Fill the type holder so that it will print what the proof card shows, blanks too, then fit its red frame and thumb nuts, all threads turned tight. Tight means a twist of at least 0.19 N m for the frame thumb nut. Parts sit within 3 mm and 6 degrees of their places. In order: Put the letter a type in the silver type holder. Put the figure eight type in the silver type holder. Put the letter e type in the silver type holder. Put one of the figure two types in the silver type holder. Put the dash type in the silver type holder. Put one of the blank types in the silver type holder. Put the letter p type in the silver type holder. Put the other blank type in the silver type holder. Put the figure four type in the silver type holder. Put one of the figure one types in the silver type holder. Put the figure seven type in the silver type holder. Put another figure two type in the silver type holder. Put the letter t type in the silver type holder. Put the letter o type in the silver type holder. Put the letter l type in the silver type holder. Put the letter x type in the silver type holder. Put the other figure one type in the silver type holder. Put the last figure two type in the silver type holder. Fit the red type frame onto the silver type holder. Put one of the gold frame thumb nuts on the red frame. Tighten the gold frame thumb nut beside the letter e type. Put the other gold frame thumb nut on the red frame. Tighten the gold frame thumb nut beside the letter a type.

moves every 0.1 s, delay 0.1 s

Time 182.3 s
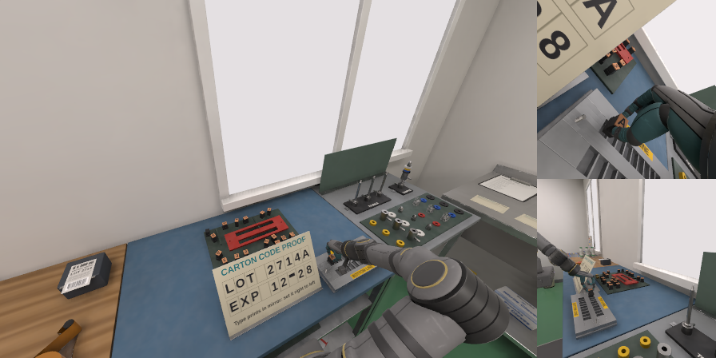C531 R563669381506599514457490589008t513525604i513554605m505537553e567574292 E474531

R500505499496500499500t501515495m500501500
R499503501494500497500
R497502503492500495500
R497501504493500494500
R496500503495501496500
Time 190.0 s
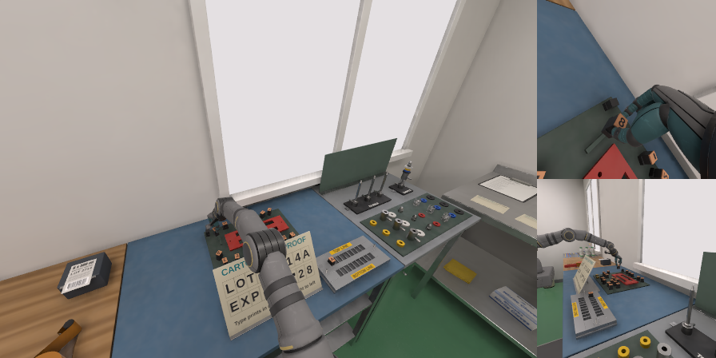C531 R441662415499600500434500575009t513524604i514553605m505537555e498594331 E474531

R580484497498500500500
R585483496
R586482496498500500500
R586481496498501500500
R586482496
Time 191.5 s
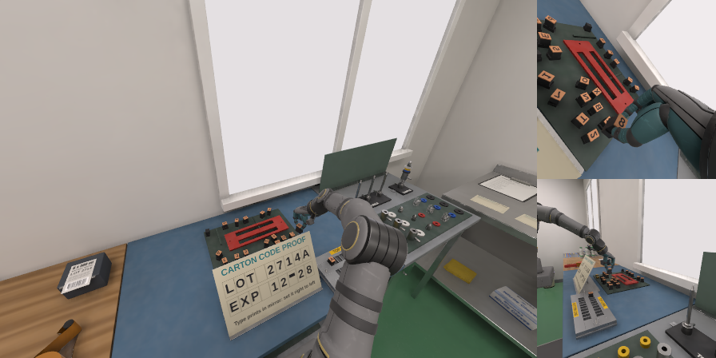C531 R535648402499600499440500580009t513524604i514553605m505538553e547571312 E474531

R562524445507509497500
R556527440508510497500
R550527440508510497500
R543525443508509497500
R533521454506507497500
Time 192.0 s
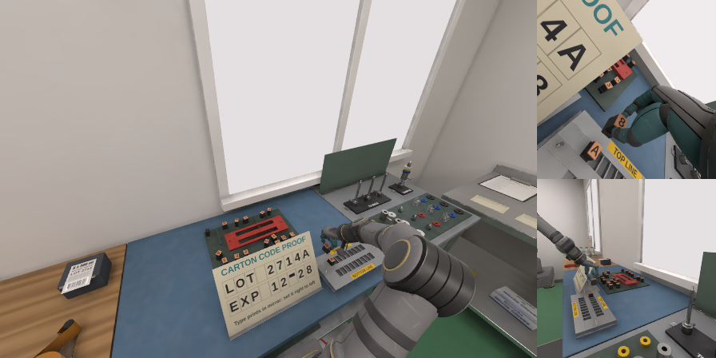C531 R559657382503600509450494586009t513524604i514553605m505538553e558567295 E474531

R523515466504506498500
R513509480
R507504490501502499500
R502502497
hold
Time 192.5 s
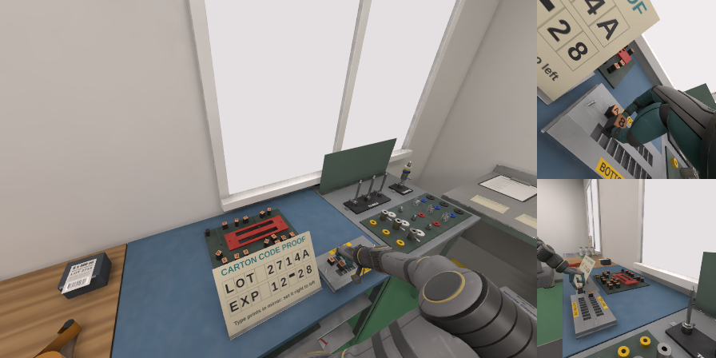C531 R569663369506599515457490589009t513524604i514553605m505538553e564568283 E474531

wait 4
R499500501
hold
hold
R499502501501501501500t503515495
R500504502502501502500
R500510502
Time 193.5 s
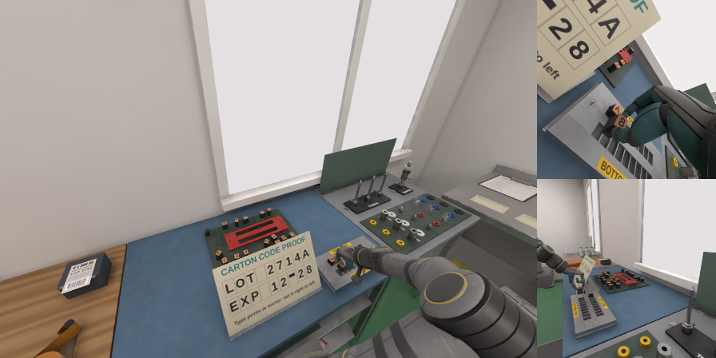C531 R569663369506599515457489589009t513524604i514553605m505538553e564568283 E474531

R500515502
R500518501
R500518500
R501513499
R501508498
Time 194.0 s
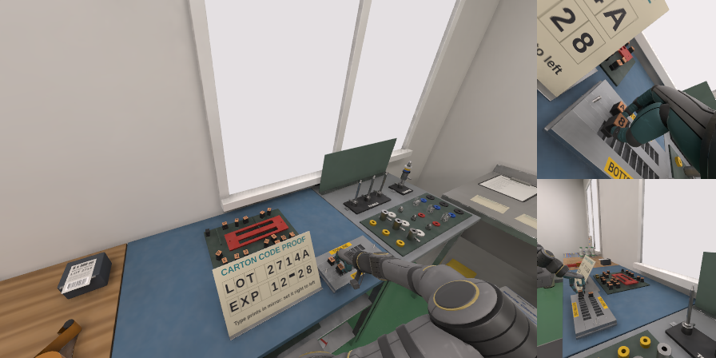C531 R569668370505599516458487590009t515524604i514553606m505538553e569573282 E474531

R500504499497500498500
R499503501494501497500
R497503503493501495500t500514496i502484494
R497502504493501494500
R496501503495501496500
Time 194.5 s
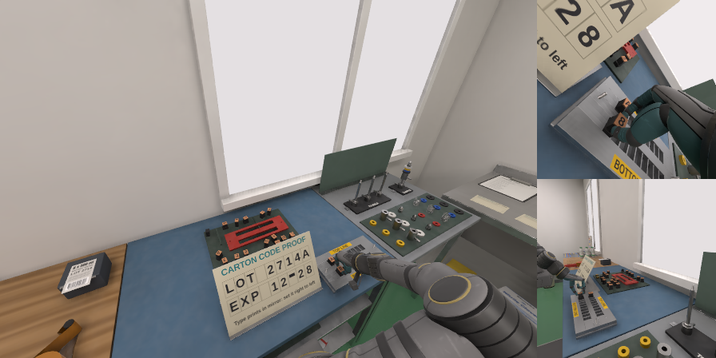C531 R569670369507599512458492590009t514524604i514553606m505538553e568572285 E474531

R496500501496500499500
R499502501496500505500
R503504502495500509500
R504505503495500510500
R504506503495500509500
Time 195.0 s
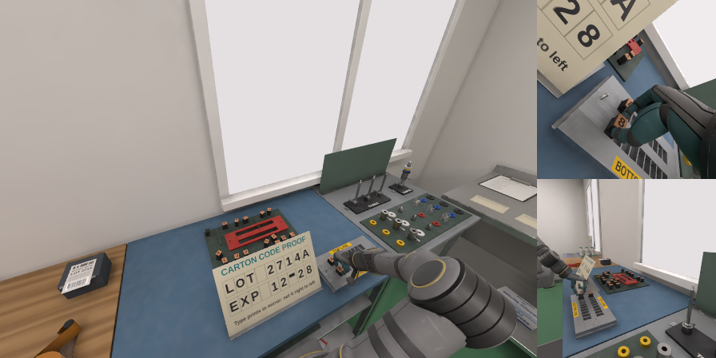C531 R568671370507600506458497591009t513523604i513552605m505538553e565571290 E474531

R503505502
hold
hold
hold
hold
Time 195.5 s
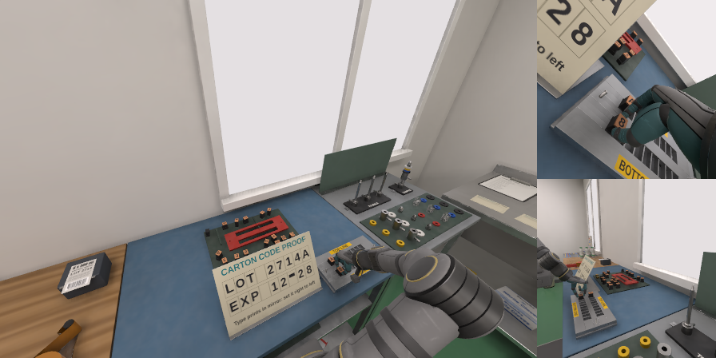C531 R569673370499600502458498591010t513523604i513553606m505538553e566573293 E474531

Rt501508498i501492498
R499499501t500499500i500499500
Ri500501500
R499497501t500498500i500502500
R500488501t500498500i500502500
R499478502t500498500i500503500
R495470508499500500500t500497500i500503500
R488468518498500499500t500499500i500504500m500499504
R479469533497500498500m500500505
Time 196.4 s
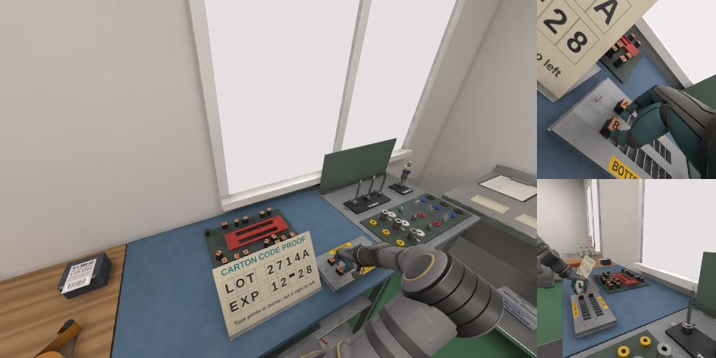C531 R569668371499600502458498591015t513519604i513556606m505538553e563570292 E474531

R470471546495500497500m500500506
R461470556494500497500m500500505
R455468561494501496500m500500504
R446467560494502495500m500499503
R438470554495503495500m500500502
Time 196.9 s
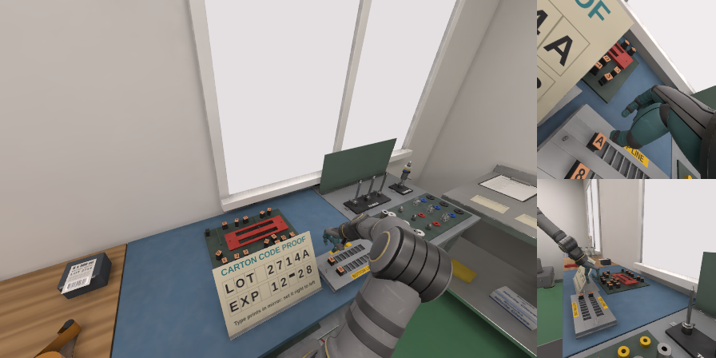C531 R559656387502600495458505591017t513519604i513559606m505537560e552567303 E474531

R428478541496503495500
R420487527498504495500
R415498511499505495500
R414507498500506495500
R414514488501506495500
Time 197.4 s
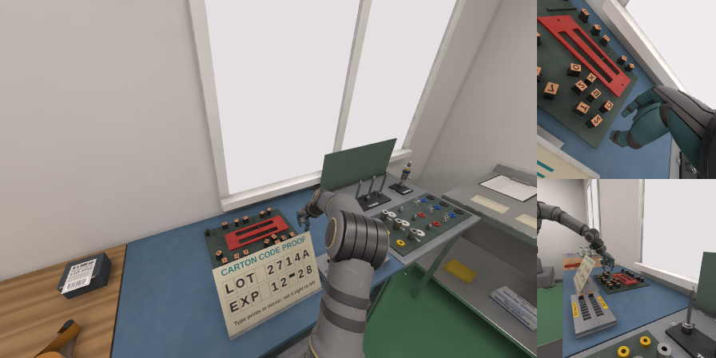C531 R533649402508599490463513592017t513519604i513559606m505537562e535566313 E474531

R416519482501506495500
R417522478501505495500
R418523476501505495500
R418525475501505495500
R419525475501506496500
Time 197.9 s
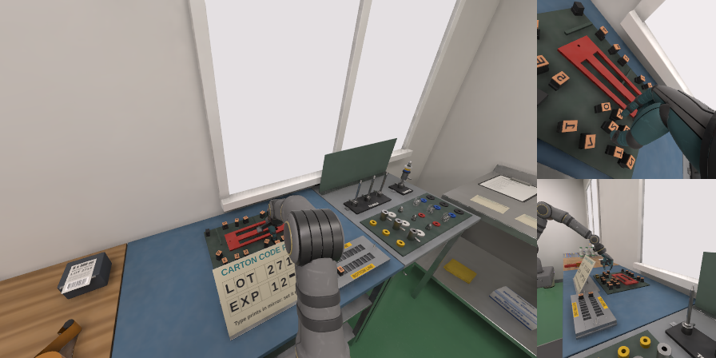C531 R501655396514598489471514595017t513519604i513559606m505537562e516564312 E474531

R423524477500505496500
R429522480500505496500
R443518485
R458513489501503498500
R476508494
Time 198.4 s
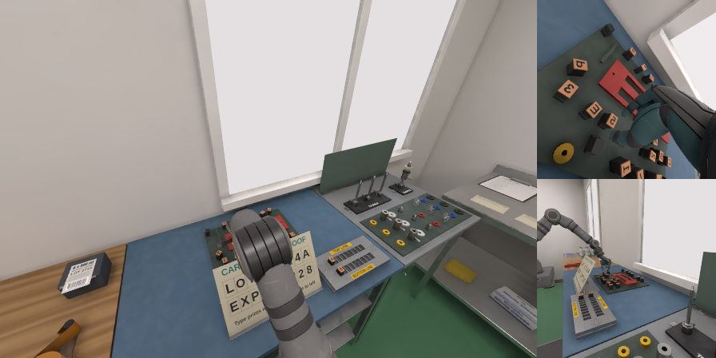C531 R473664388519597488478516596017t513519604i513559606m505537562e495568309 E474531

R489503497500501499500
R496501499
hold
hold
hold
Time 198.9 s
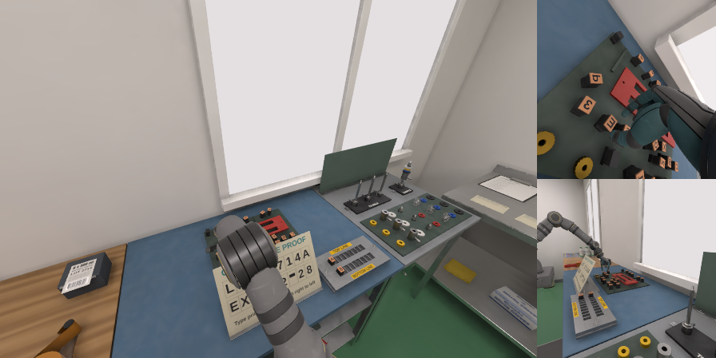C531 R467666386521597488480516597017t513519604i513559606m505537562e490570309 E474531

hold
hold
hold
R501500500
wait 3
R501508501
R501516502
R501521502
R501521501t500502501i499496500
R501516500501499500500t500504501i499494500
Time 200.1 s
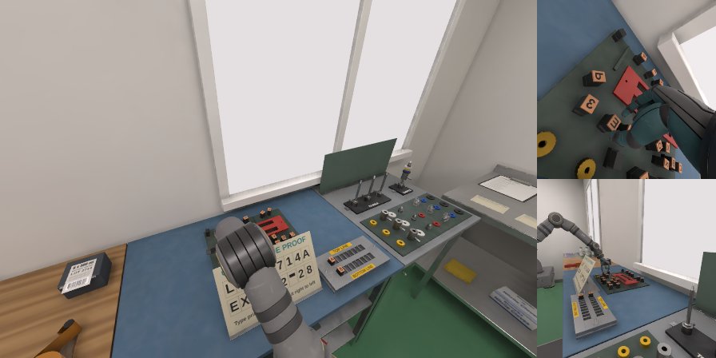C531 R467670387520597488480516597017t513519604i513559606m505537562e489572310 E474531

R501511500t500504500i500494500
Rt500506500i500495500
R500503500500500501500t500505499i501495499
Rt501511497i502489496m500500498
Rt502516495i503484494m500500497
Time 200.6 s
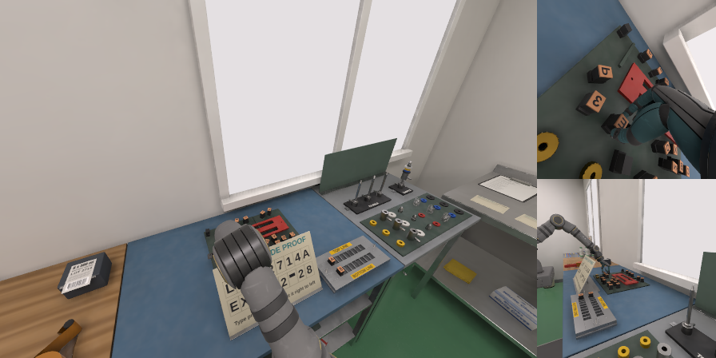C531 R467674387521597489479515597011t513522605i513554606m506537562e488574311 E474531

Ri502485495
Ri502485495m500500497
R501499500t501516495m500500497
R501494501
R501488501
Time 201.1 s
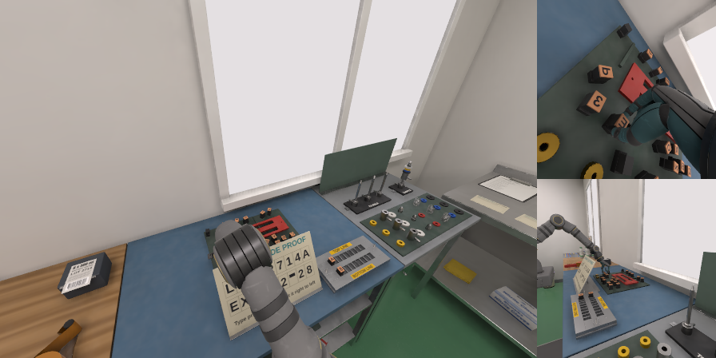C531 R467674387520597489479515597009t513524604i513553605m506537558e488574311 E474531

R501477501m500500498
R502468501
R510466502
R521469505501499500500t502515495i503484494m500500498
R539475510501498499500
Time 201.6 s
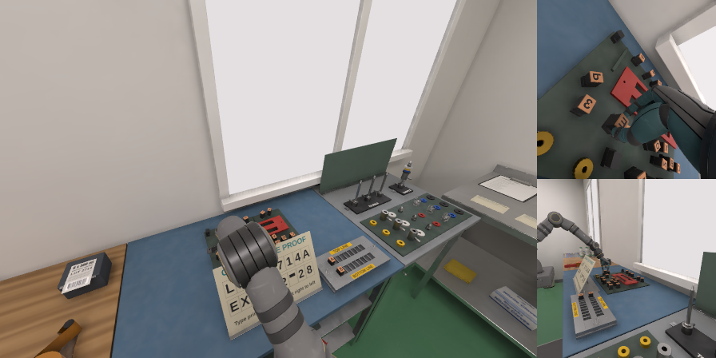C531 R467666387520597489479515597009t513524604i513553605m506537555e491570309 E474531

R554481515502497499500
R567482519502496499500m500501498
R575482521
R579480522501496499500
R580479522501496499500
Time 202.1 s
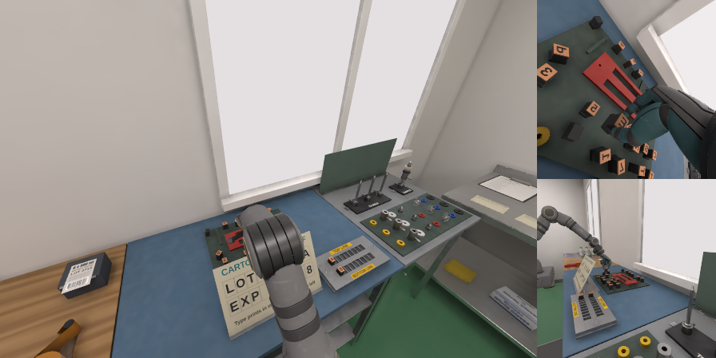C531 R487658392521597492475513596009t513524604i513553605m506538553e503564309 E474531

R581478522501496499500
R581478520500496499500
R583480518500497499500
R584483516500496499500
R585487512
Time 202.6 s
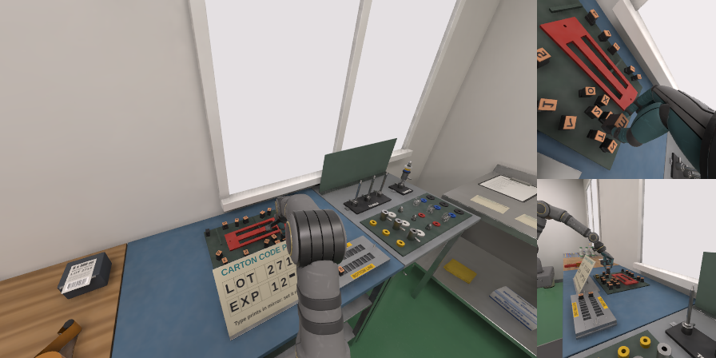C531 R517650400522597493471513595009t513524604i513553605m506538552e520563311 E474531

R586491508500496498500
R586497503501497498500
R586503498501497498500
R585510493502497498500
R584515489503496498500
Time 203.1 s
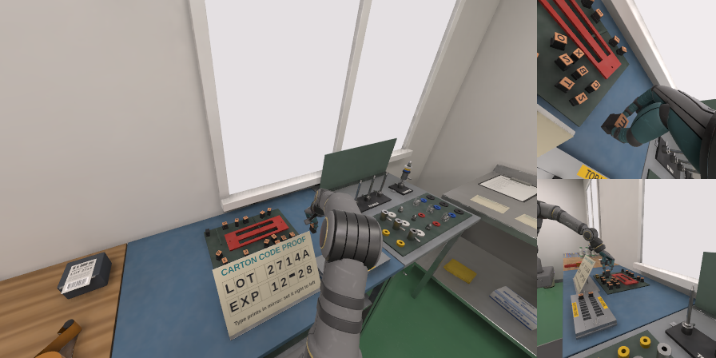C531 R550647403524597495467513593009t513524604i513553605m506538552e535565312 E474531

R582520484504496498500
R580523481504496498500
R579525478505497498500
R578525476505497498500
R574524476505497498500
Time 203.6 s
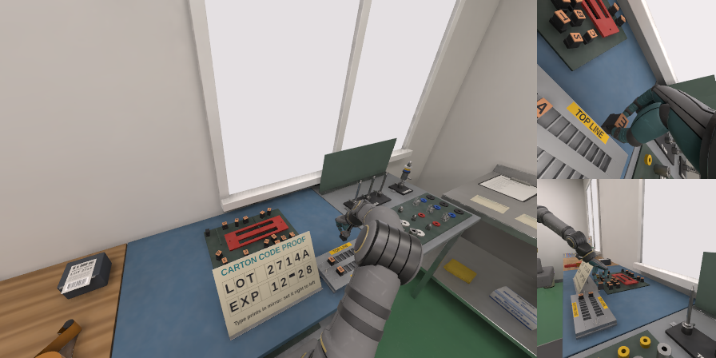C531 R581654397527596500463510592009t513524604i513553605m506538552e552572310 E474531

R567521478505497498500
R553517483
R539512488503498499500
R523507493
hold
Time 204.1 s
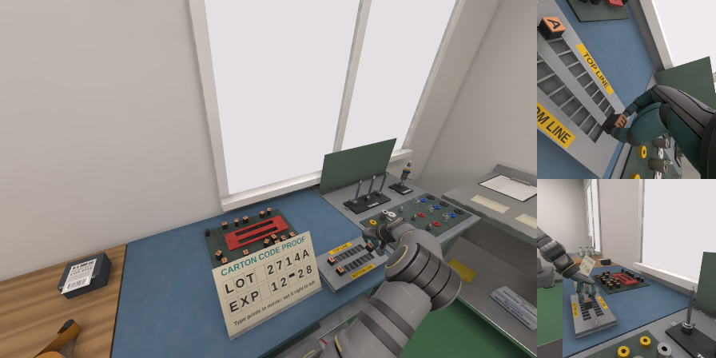C531 R605662390528596507460505591009t513524604i513553605m506538552e566581305 E474531

R503501499
hold
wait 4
R498499500
hold
Rt503516496i502485495
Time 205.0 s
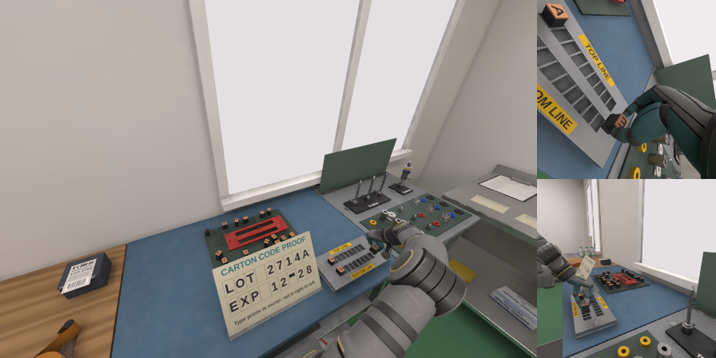C531 R608663389529595508459505591009t513524604i513553605m506538552e568583304 E474531

hold
hold
R499508501502498501500
R499516501503497501500
R500521501
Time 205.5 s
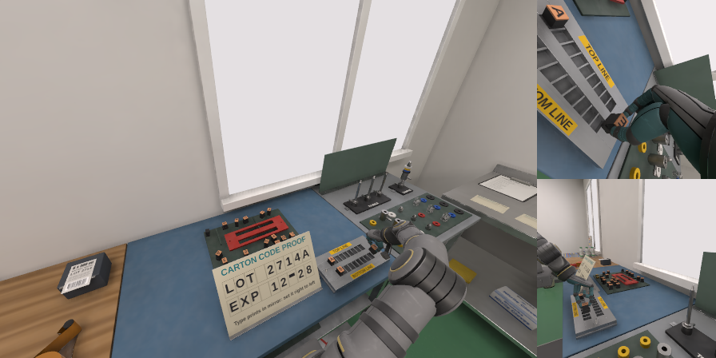C531 R608663389529595508459505591009t515524605i513553605m506538552e568583304 E474531

R500520501502498501500
R501513499
R500508497
R500504499497500499500
R498503501494501497500t500515495
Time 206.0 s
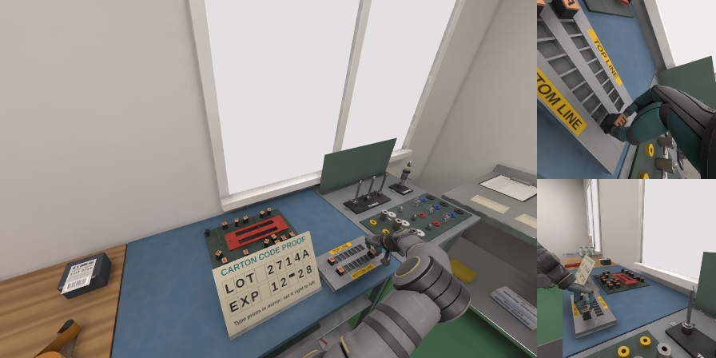C531 R608670388527596511457502590009t515524605i513553605m506538552e571587303 E474531

R497503504493501495500
R497502504493501494500
R496500503495500496500
R496500501496500499500
R498501501496500505500
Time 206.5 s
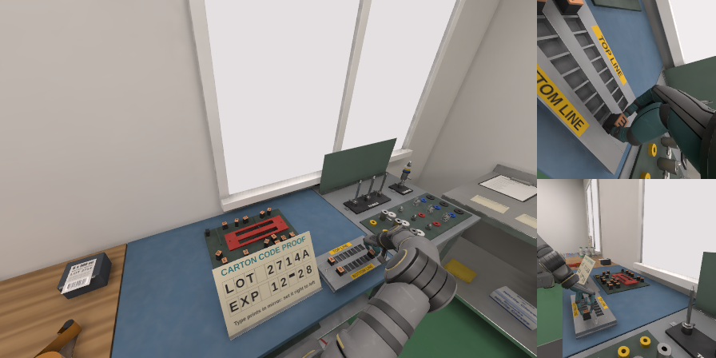C531 R608671389532595504458510590009t514524604i513554605m506538552e568586307 E474531

R502504502495500509500
R504505503495500510500
R504506503496500509500
hold
hold
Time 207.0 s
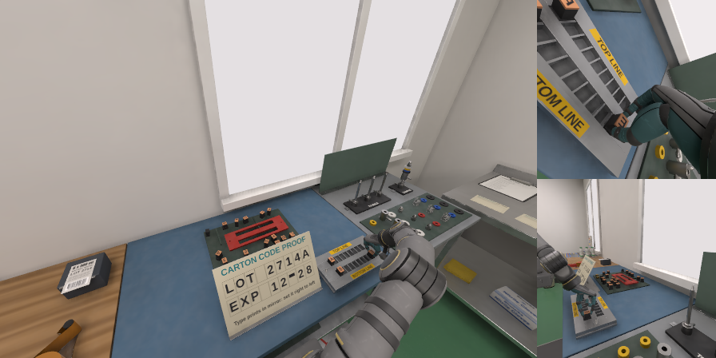C531 R608672389523597499456512589009t513524604i513553605m506538552e569591310 E474531

hold
hold
hold
Rt501508498i501492498
Rt500501500i500499500
R500499501t500499500i500501500
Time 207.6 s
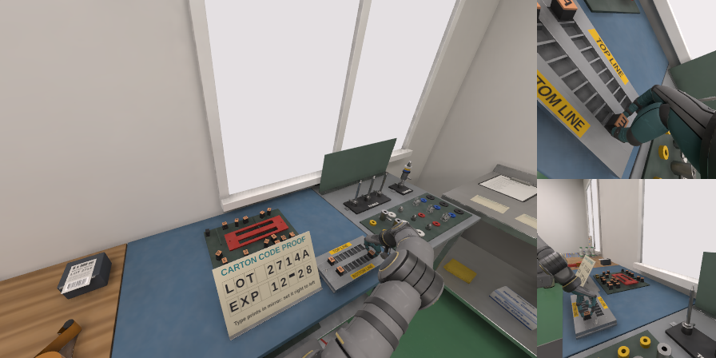C531 R608673390521598498456511589009t513524604i513554605m506538552e569593311 E474531

R500497501t500498500i500502500
R500488501t500498500i500502500
R498478501499501500500t500498500i500503500
R489473504499504501500t500497500i500503500
R478474509498508503500i500503500m500499503
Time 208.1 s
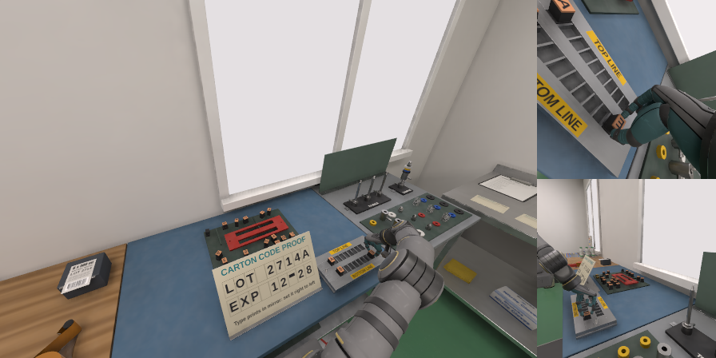C531 R608671390521598498456511589014t513521605i513557606m506538552e569592311 E474531

R460481517497514507500m500498506
R446487525496520510500m500499507
R432491530495525512500m500499506
R424493533495528514500m499500505
R419494534496529515500
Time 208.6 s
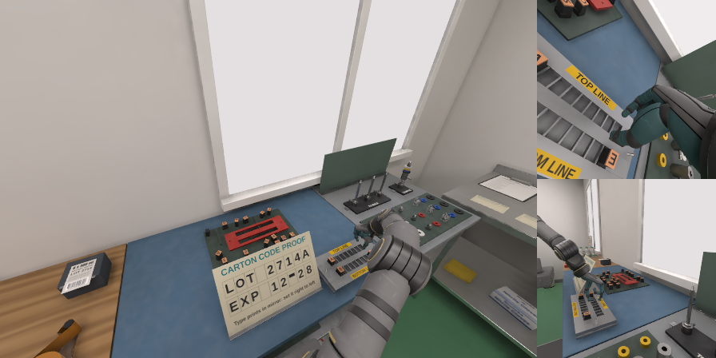C531 R594663396511599491472512595017t513519605i513560606m506536559e561584314 E474531

R418494534498530515500
R417495533500530514500
R416496532501529514500
R416498531502529513500
R415500531503528513500
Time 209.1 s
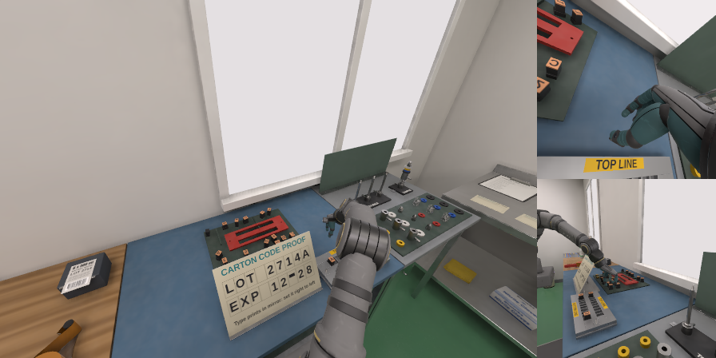C531 R563661409488599488508513599017t513519605i513560606m505536562e545579321 E474531

R415502530504527512500
R415503530505526512500
R415504529505526511500
R415505529506525511500
R415506530507524511500
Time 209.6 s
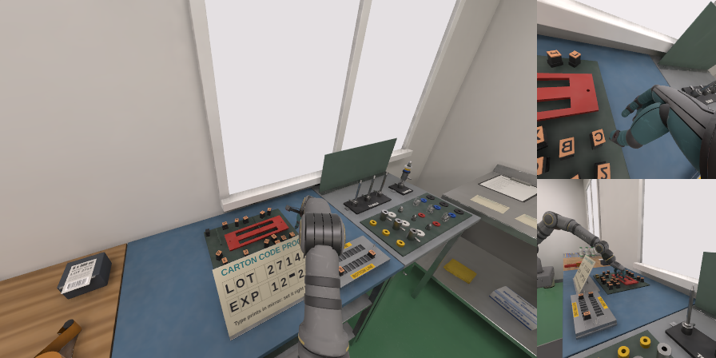C531 R530662421470595500540513591017t513519605i513560606m505536562e525579327 E474531

R415507530509523512500
R415507530511523512500
R415507529512523512500
R419507526514521512500
R425507522514519511500
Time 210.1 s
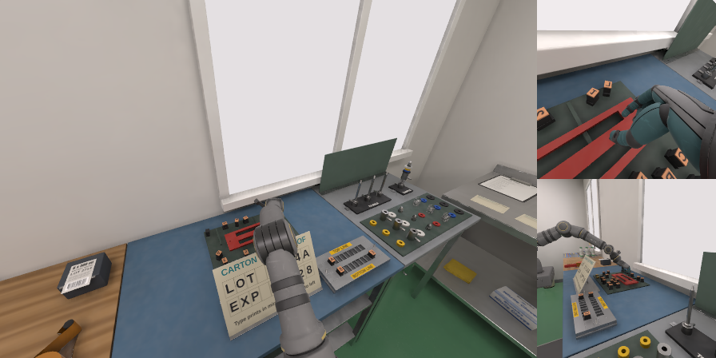C531 R498665433459589521565512575017t513519605i513560606m505536562e501589330 E474531

R439506517513515509500
R455505511511511506500
R473503506
hold
R496500501
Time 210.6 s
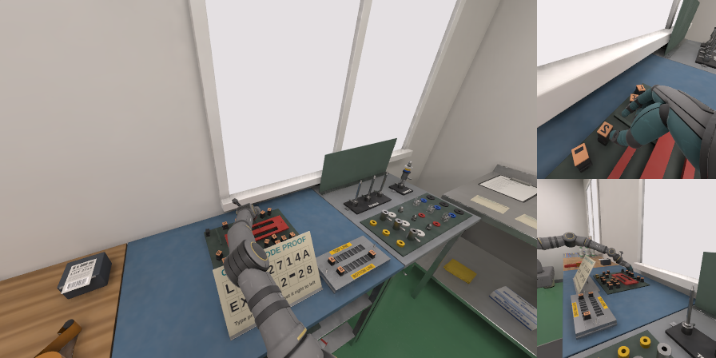C531 R475667440457579543577508563017t513519605i513560606m505536562e486605328 E474531

hold
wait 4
R502500500
hold
R502500500
hold
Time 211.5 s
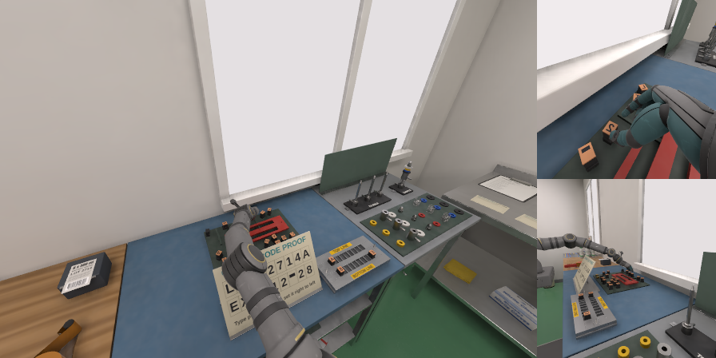C531 R474667441457579544578508562017t513519605i513560606m505536562e485606328 E474531

R501499500
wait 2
R496503505500500501500
R491507509500499501500
R490511511
R492514509
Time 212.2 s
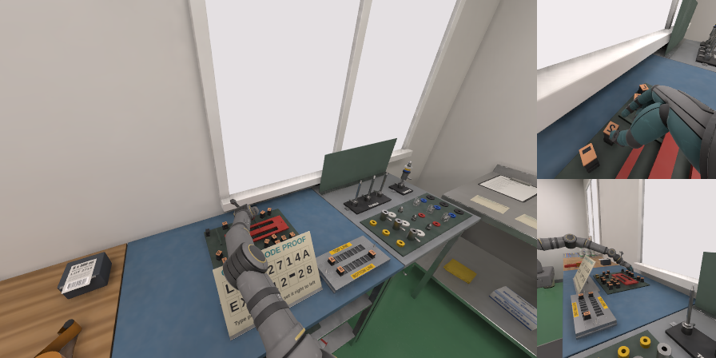C531 R474667442456578544578508562017t513519605i513560606m505536562e486608329 E474531

R496516505
R498517502t500503500i500496500
R499514500t500506500i500494500
R500510500i500493500
Rt500505500
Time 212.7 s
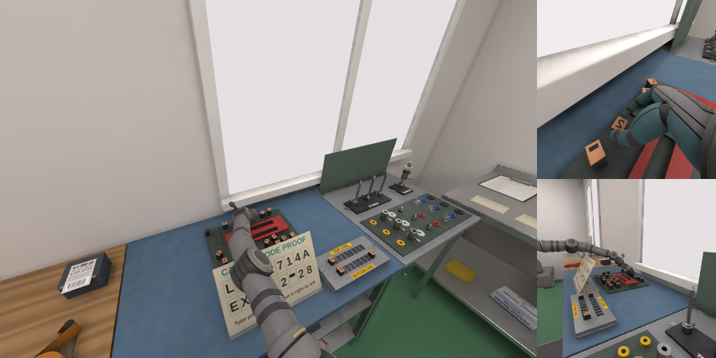C531 R471673444456578544577509563014t513521605i513557606m505536562e489616331 E474531

Rt500502499i500496498
Rt500508498i501490497m500500499
Rt501514496i502485495m501500497
Rt501516495i502484495
Rt501517495m500500497
